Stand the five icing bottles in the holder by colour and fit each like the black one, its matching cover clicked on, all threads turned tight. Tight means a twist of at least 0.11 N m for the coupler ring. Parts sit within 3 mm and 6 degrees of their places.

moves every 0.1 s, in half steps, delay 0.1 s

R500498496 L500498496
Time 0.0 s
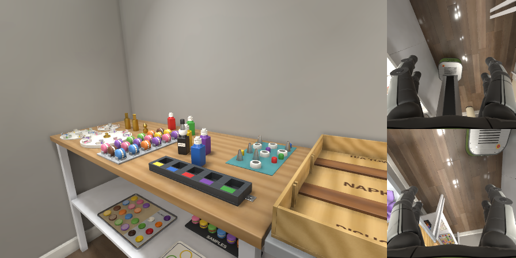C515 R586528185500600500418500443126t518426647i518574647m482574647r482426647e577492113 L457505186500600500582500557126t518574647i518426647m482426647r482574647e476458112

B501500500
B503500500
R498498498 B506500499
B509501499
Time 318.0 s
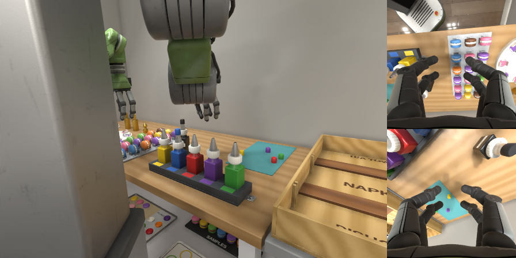C515 R519538434515599504473501596037t518473646i518527647m482527647r482474647e503505363 L432534438500600500430500572052t519534646i518466646m482466646r482534646e408496369

R618536543499512508500
R620538533501512510500
R622540520501510510500
R623544512499510508500
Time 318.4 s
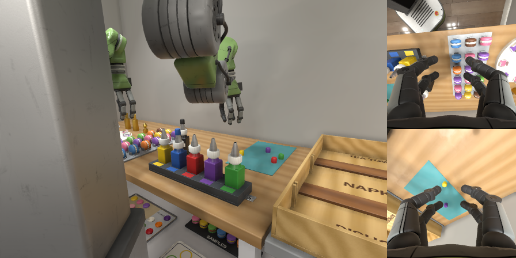C515 R543546443508600501482500598037t518473646i518527647m482527647r482474647e513506374 L432534438500600500430500572052t519534646i518466646m482466646r482534646e408496368

R621548500499510506500
R618552492501510506500
R607558486501510506500
R591560484501508506500
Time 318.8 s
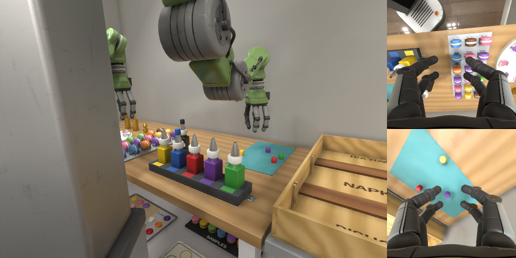C515 R567556443502600499489501599037t518473646i518527647m482527647r482474647e526505380 L433534438500600500430500572052t519534646i518466646m482466646r482534646e408496368

R559554487
R529542492502504500500
R507526495
R499512496
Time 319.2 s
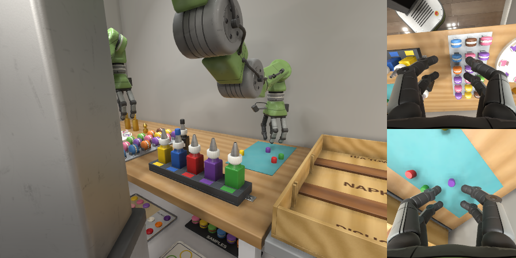C515 R579567441499600499492501600037t518473646i518527647m482527647r482474647e531505381 L433534438500600500430500572052t519534646i518466646m482466646r482534646e408496368

hold
hold
hold
hold
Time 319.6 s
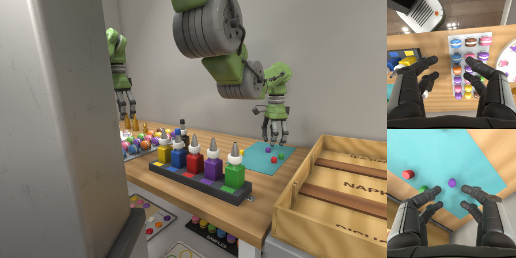C515 R579568441500600500492500600037t518473646i518527647m482527647r482474647e531506381 L433534438500600500430500572052t519534646i518466646m482466646r482534646e408496368

hold
R496498501
hold
R496496499
hold
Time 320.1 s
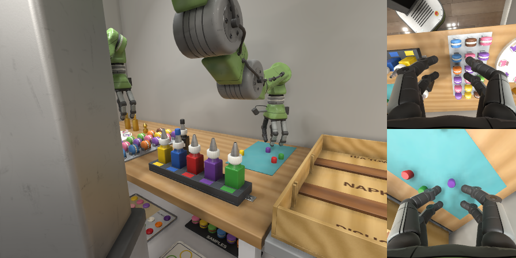C515 R578568441500600500492500600037t518473646i518527647m482527647r482474647e530506381 L433534438500600500430500572052t519534646i518466646m482466646r482534646e408496368

hold
hold
R498506498500498500500t500504500i500495500m500495500r500506500
R498514500
R498522500t500504500i500495500m500495500
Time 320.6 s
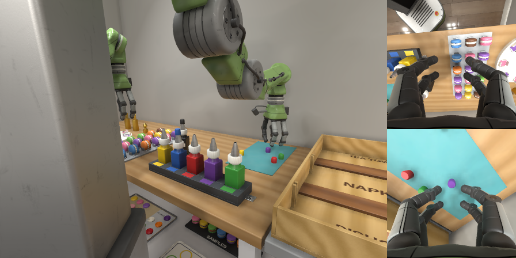C515 R578569442500600499492500600032t518476646i518524647m482524647r482477647e530506381 L433534438500600500430500572052t519534646i518466646m482466646r482534646e408496368

R498526498t500504500i500495500m500495500r500506500
R498526498t500504500i500495500m500495500r500506500
R498522498t500504500i500495500m500495500r500506500
R498512498t501504501i500495500m500495500r500506500
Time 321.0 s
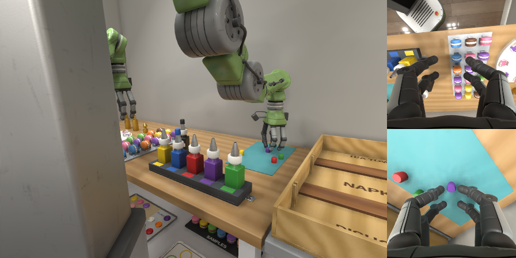C515 R578575442500600499492501600022t518481646i518518647m482518647r482484647e531506382 L433534438500600500430500572052t519534646i518466646m482466646r482534646e408496368

R497506496t501504501i500495500m500495500r500506500
Rt500504500i500495500m500495500r500506500
R498500498t500501500i500499500m500495500r500506500
Rm500495500r500506500
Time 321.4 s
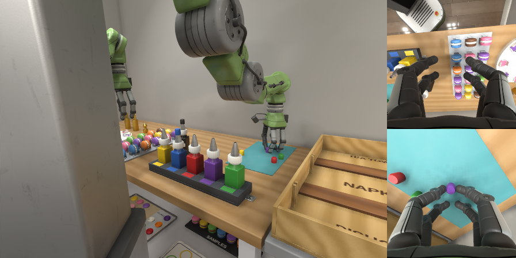C515 R578576442500600500492500600016t518483647i518515647m482513647r482490647e531507381 L433534438500600500430500572052t519534646i518466646m482466646r482534646e408496368

Rm500495500r500506500
Rm500495500
Rm500495500
Rt500504499i500496499m500497499r500504498
Rt500507497i500491497m500492496r500509495
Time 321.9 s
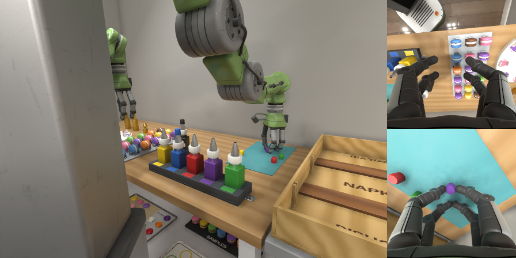C515 R578576442500600499492500600017t519483647i518516647m482508647r482494648e531507381 L433534438500600500430500572052t519534646i518466646m482466646r482534646e408496368

Rt500508497i500490496r500510495
Rm500492496
R498496498r500509496
R498484498
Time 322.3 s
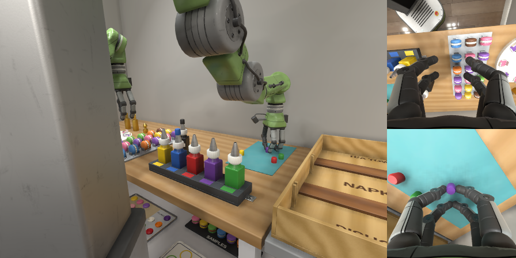C515 R578576442500600499492500600014t519485647i518515646m482508646r482496646e531507381 L433534438500600500430500572052t519534646i518466646m482466646r482534646e408496368

R498466498
R500438498
R499414496
R497404496
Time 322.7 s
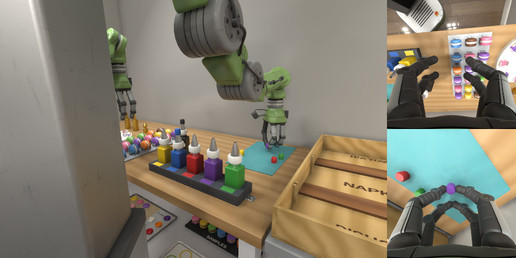C515 R578567442500600500492500600014t519485647i518515646m482508646r482496646e530505381 L433534438500600500430500572052t519534646i518466646m482466646r482534646e408496368

R498410498500500500500
R498432500
R498454498
R498478498
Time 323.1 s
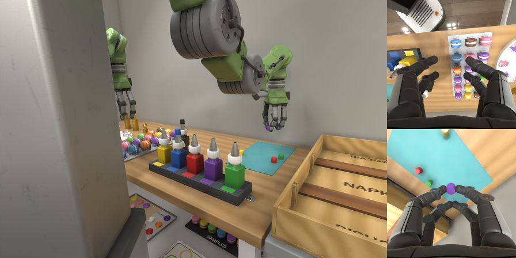C515 R578551442500600500492500600014t519485647i518515646m482508646r482496646e531502382 L433534437500600500430500572052t519534646i518466646m482466646r482534646e408496368

R498490498
hold
hold
hold
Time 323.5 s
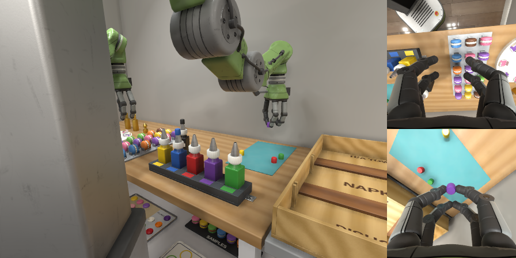C515 R578549442500600500492500600014t519485647i518515646m482508646r482496646e531501382 L433534438500600500430500572052t519534646i518466646m482466646r482534646e408496368

B501501493
B502504481
B504507466
B505509454
B507511443
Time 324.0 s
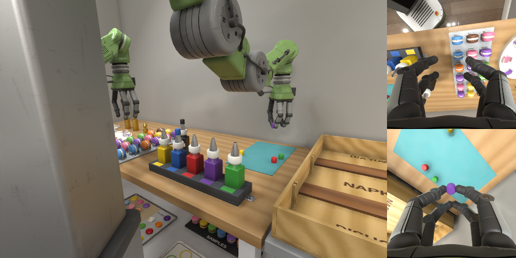C515 R584549434500600500498500600014t519485647i518515646m482508646r482496646e533501377 L438534440500600500435500576052t519534646i518466646m482466646r482534646e410496373

B508512434
B509514426
B509514422
B509515421
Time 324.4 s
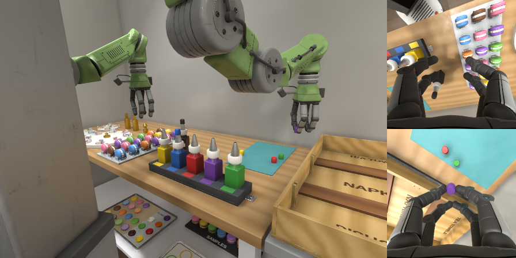C515 R597549410500600500518500598014t519485647i518515646m482508646r482496646e537501363 L455534444500600500451500587052t519534646i518466646m482466646r482534646e415496385

B509514423
B508514426
B508513432
B507511441
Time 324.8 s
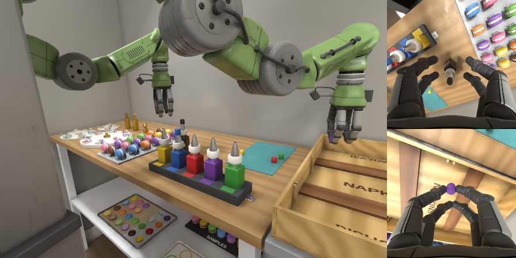C515 R606549380500600500539500592014t519485647i518515646m482508646r482496646e537501347 L475534444500600500471500596052t519534646i518466646m482466646r482534646e422496395

B506509453
B504506465
B502504478
hold
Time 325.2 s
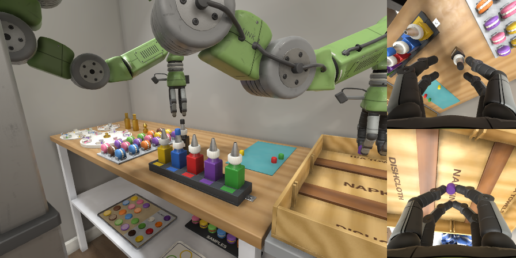C515 R609549363500600500550500587014t519485647i518515646m482508646r482496646e536501340 L487534442500600500484500599052t519534646i518466646m482466646r482534646e427496399

hold
hold
hold
hold
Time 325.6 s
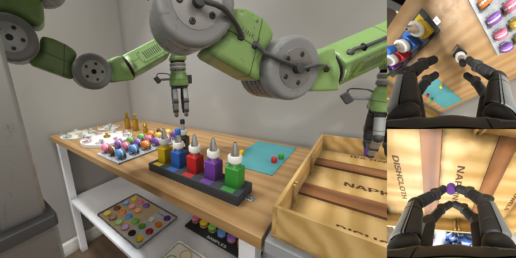C515 R608549361500600500551500586014t519485647i518515646m482508646r482496646e536501340 L487534442500600500484500599052t519534646i518466646m482466646r482534646e427496399

R486494514500496500500
R470490532500492500500
R442484555500484500500
R418478573500476500500
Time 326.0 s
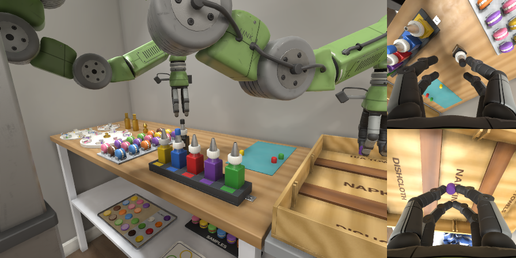C515 R605548366500600500547500588014t519485647i518515646m482508646r482496646e532502342 L487534442500600500484500599052t519534646i518466646m482466646r482534646e427496399

R401472581500472500500
R392470578500470500500
R385470568500468500500
R380472559500468503500
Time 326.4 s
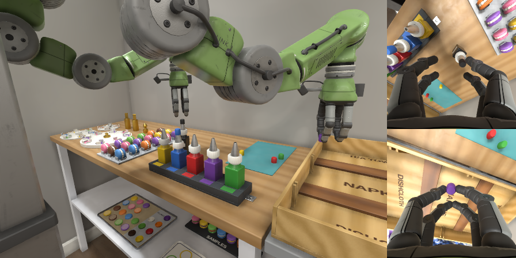C515 R585543382501600500528500596014t519485647i518515646m482508646r482496646e519503345 L487534442500600500484500599052t519534646i518466646m482466646r482534646e427496399

R376472547500468503500
R370472535500466503500
R365472521501466501500
R364474508501466501500
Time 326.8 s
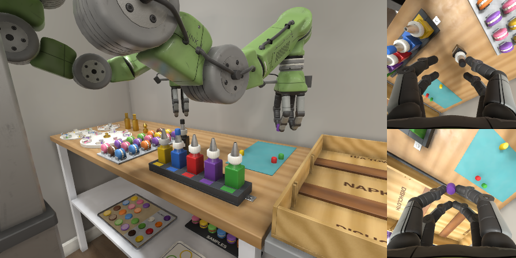C515 R559537391501600500505500600014t519485647i518515646m482508646r482496646e504502341 L487534442500600500484500599052t519534646i518466646m482466646r482534646e427496400

R364478494499468501500
R366484484499468501500
R373494474500472503500
R388504469500474503500
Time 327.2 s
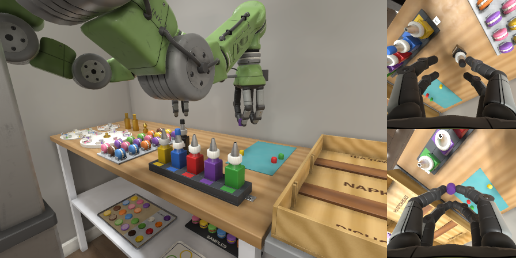C515 R532533389502600500483500598014t519485647i518515646m482508646r482496646e490499328 L487534442500600500484500599052t519534646i518466646m482466646r482534646e427496400

R417516474498482504500
R449522482497488503500
R478518491
R492512497
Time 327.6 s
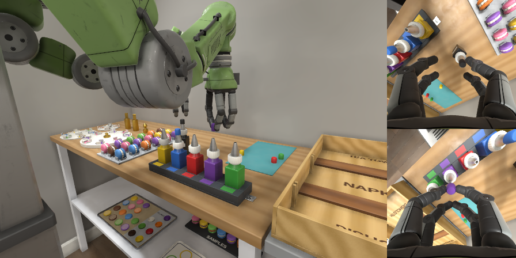C515 R517536385501600500471500596014t519485647i518515646m482508646r482496646e486502320 L487534442500600500484500599052t519534646i518466646m482466646r482534646e428496400

Re493472487
R499500499501500501500
hold
hold
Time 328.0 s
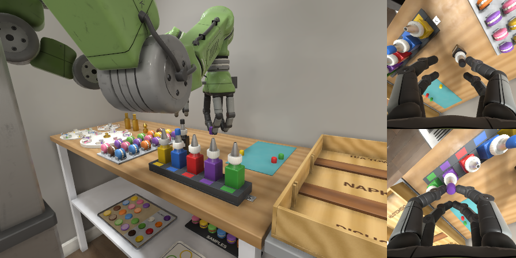C515 R517537385500600500471500596014t519485647i518515646m482508646r482496646e485502320 L487534442500600500484500599052t519534646i518466646m482466646r482534646e427496400

hold
hold
R499500499
R500502497
hold
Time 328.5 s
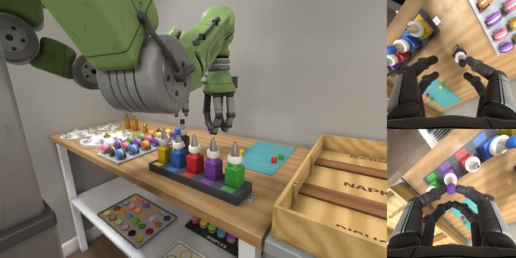C515 R517537385500600500471500596014t519485647i518515646m482508646r482496646e485502320 L487534442500600500484500599052t519534646i518466646m482466646r482534646e428496400

hold
hold
R497506497
R496516496
R496522496
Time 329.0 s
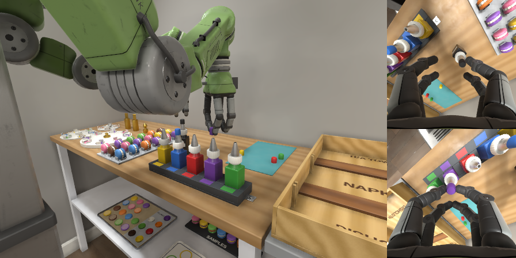C515 R517538384500600500471500596014t519485647i518515646m482508646r482496646e485504320 L487534442500600500484500599052t519534646i518466646m482466646r482534646e428496400

R497522497e497510494
R499512499
R499504499
hold
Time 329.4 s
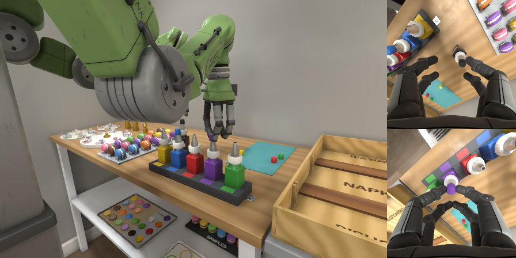C515 R517542384500600500471500596014t519485647i518515646m482508646r482496646e485505319 L487534442500600500484500599052t519534646i518466646m482466646r482534646e427496400

hold
R499500499t500510497i500484494m500487494r500515493
R499502499t500523489i500467482m500469481r500532479
R499506499t500536477i500452463m500454461r500546459e499500496
R499512499t500541471i500448453m500450451r500549449e497500494
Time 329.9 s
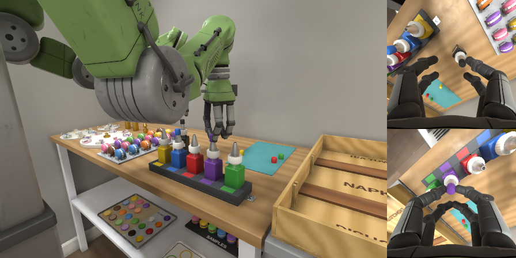C515 R517542384500600500471500596012t519485647i518513646m482507646r482497646e485505319 L487534442500600500484500599052t519534646i518466646m482466646r482534646e427496400

R497516497e497504494
R497520497e497510494
R497524497i500448455
R500526497499500499500i500449456
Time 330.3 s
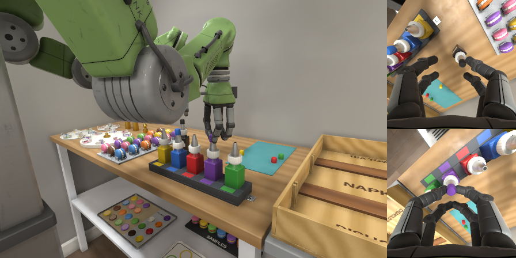C515 R517544384500600501471499596010t519487645i518513645m482506646r482498646e485505319 L487534442500600500484500599052t519534646i518466646m482466646r482534646e428496400

R500524497
hold
hold
R499514496t500522489i500469483m500469480r500531479
R499508496t500499500i500499500m500499500r500501500
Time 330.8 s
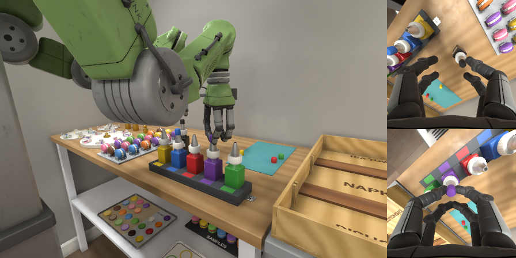C515 R517545384500600501471499596010t519487645i518513644m482506646r482498646e485506319 L487534442500600500484500599052t519534646i518466646m482466646r482534646e428496400

R499504499i500500501m500501500r500499500
R499498499501500499500t500498500i500500499m500501500r500499500
R499494499t500499500i500500499m500501499r500499499
R497490497t500498499i500501499m500501499r500499499
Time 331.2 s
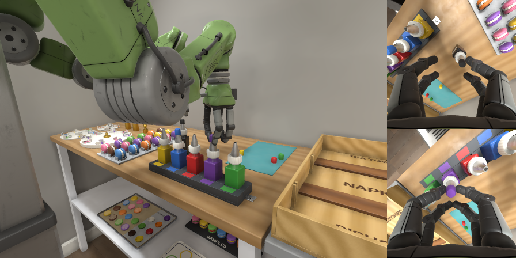C515 R517544384500600501471499596015t519484646i518515645m482509647r482495647e484506318 L487534442500600500484500599052t519534646i518466646m482466646r482534646e428496400

R497482497t500491501i500509501m500512500r500488500
R499472499t500485500i500515501m500516500r500479500
R501466504500498500500t500489501i500513501
R507464513500496500500t500496501i500506501
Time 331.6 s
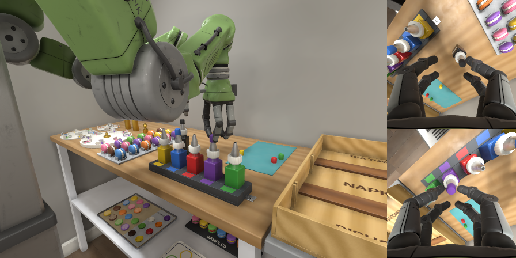C515 R517540384500600501471499596036t519473646i518525646m482520646r482482646e485503319 L487534442500600500484500599052t519534646i518466646m482466646r482534646e428496400

R520464536500490500500t500502501i500500501
R537470565500482500500t500503500m500502500e532464566 Le500502500
R552488589500476500500i500498500
R560508603500472500500
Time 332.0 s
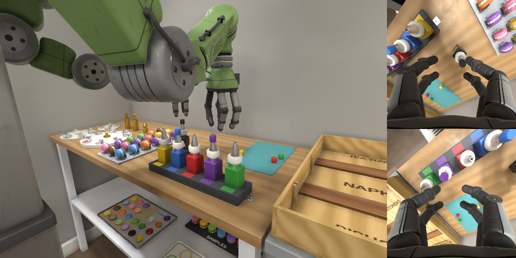C515 R522534394500600500462499593038t519473647i518527647m482526646r482474646e491496332 L487534442500600500485500599052t519534646i518466646m482466646r482534646e428496400

R563524609501470499500e553496602 Le500504500
R563530609501470499500e552494597
R560536606503470497500
R558540602503472497500
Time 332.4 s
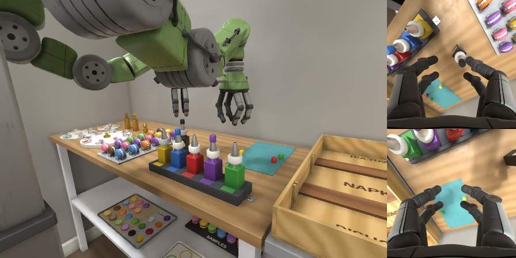C515 R535539416499600499444500583037t519473646i518527647m482526646r482474646e502495353 L487534442500600500484500599052t519534646i518466646m482466646r482534646e428497400

R556556596503474497500
R549572586504476499500
R537588564504482499500
R524592543504488499500
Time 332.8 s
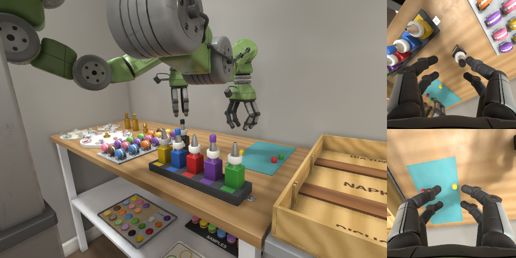C515 R546552435499600499430500571037t519473646i518527647m482526646r482474646e511495369 L487534442500600500484500599052t519534646i518466646m482466646r482534646e427497400

R512578521
R503554509
R499528499
R499512499
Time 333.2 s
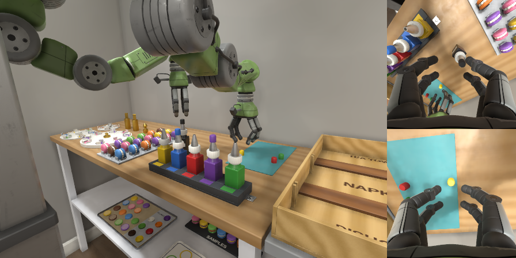C515 R549566440500600499427500569037t519473646i518527647m482526646r482474646e512498371 L487534442500600500484500599052t519534646i518466646m482466646r482534646e427497399

R499504499501498499500
hold
hold
hold
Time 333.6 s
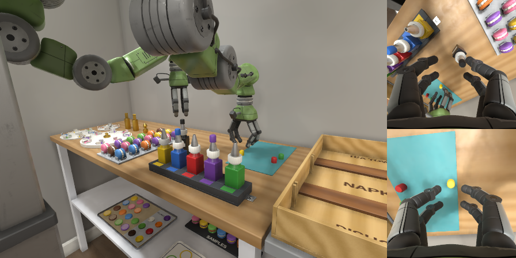C515 R549567440500600500427500568037t519473646i518527647m482526646r482474646e512498371 L487534442500600500484500599052t519534646i518466646m482466646r482534646e427497400

R500506497500502500500t500502500i500497500m500498500r500502500
R500514497t500504500i500495500m500496500r500504500
R501524499t500504500
R501528499t500504500i500495500m500496500r500504500
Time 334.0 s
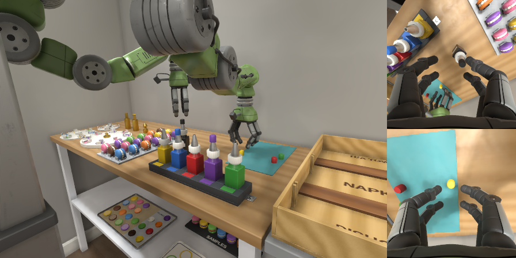C515 R549569440500600500427500569032t519476646i518524647m482524646r482476646e513499372 L487534442500600500484500599052t519534646i518466646m482466646r482534646e427497400

R500528497t500504500i500495500m500496500r500504500
R499522499t500504500i500495500m500496500r500504500
R497514497t500504500i500495500m500496500r500504500
R499508499t500504500i500495500m500496500r500504500
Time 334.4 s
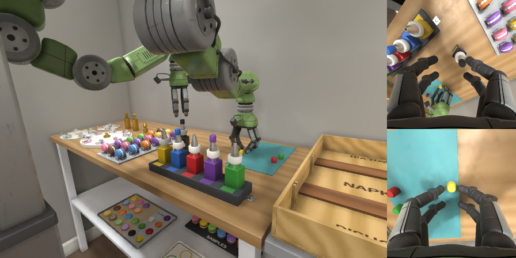C515 R549575440500600500427500569021t519481646i518518647m482520646r482480646e513500372 L487534442500600500484500599052t519534646i518466646m482466646r482534646e427497400

Rt500504500i500495500m500496500r500504500
Rt500504500i500495500m500496500r500504500
Rt500499500i500500499m500496500r500504500
Rm500496501r500504501
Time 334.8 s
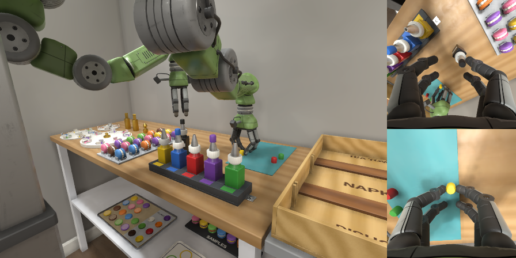C515 R549575440500600500427500569015t519484647i518515647m482515646r482485646e513500372 L487534442500600500484500599052t519534646i518466646m482466646r482534646e427497400

Rm500496501r500504501
Rm500496500r500504500
Ri500501501m500494500r500506500
Rm500494500r500506500
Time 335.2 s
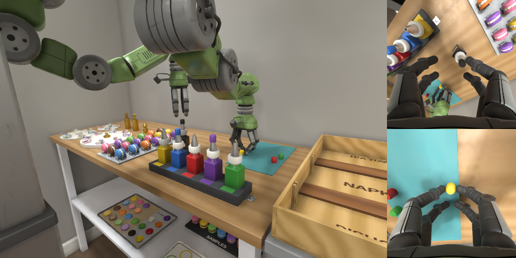C515 R549576440500600500427500569018t519482647i518516646m482511647r482489647e513500372 L487534442500600500484500599052t519534646i518466646m482466646r482534646e427497400

Rm500495500r500505500 L496498498
Rt500502499i500497499m500497498r500503498e501500501 L484496510500494500500e494488500
Rt500507498i500491497m500492496r500508496 L467494526500488500500
Rt500504501i500494500m500497500r500503500 L437488549500478500500
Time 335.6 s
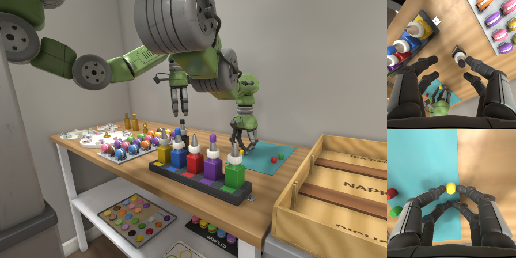C515 R549576440500600500427500569017t519483646i518516647m482507647r482493647e513500372 L485534444500600500482500598052t519534646i518466646m482466646r482534646e426495399

Rt499500500i500498499m500498499r500502499 L414484569500470500500
Rt500503498i500493497m500493497r500507497 L399484580500464500500
R497496497t500504497i500492496m500491495r500509495 L395486584501462501500
R499480499t500507498i500492497m500490496r500510496 L399492583501462501500
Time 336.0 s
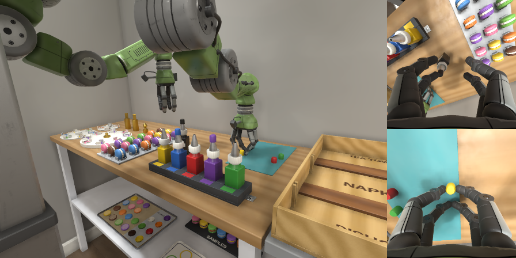C515 R549576440500600500427500569015t518483646i518514646m482506646r482494646e513500372 L468531458501600499461501592052t519534646i518466646m482466646r482534646e421493401

R499458499i500493498 L408500574501466501500
R499424499e500496500 L432512554501476501500e494502520
R492396494 L460520530503486503500
R471382489t500505498i500492497m500491496 L483516511501494501500
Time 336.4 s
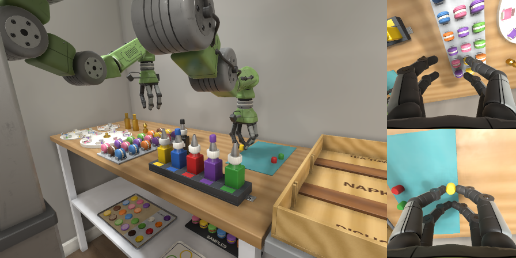C515 R549565440500600500427500569014t518484646i518515646m482506647r482494647e512499371 L451532472501600499443501582052t519534646i518466646m482466646r482534646e420494405

R442390480499498501500 L493508501501498501500
R413412473499496501500
R393436469499494501500
R379456466499494501500
